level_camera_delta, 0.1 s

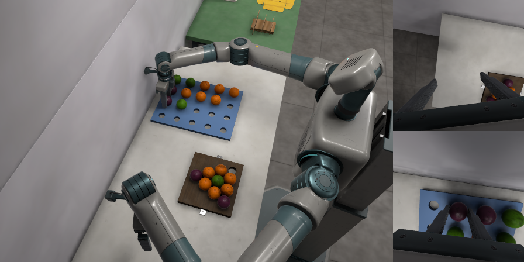R -122 1241 1077, 0 100 1, 29 -1 96, 52. L -127 1006 357, 0 100 0, -2 0 100, 128. Camera 2079, 2 81 58, 100 -2 0

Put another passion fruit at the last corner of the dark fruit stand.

R500500500500500500497 L500500500
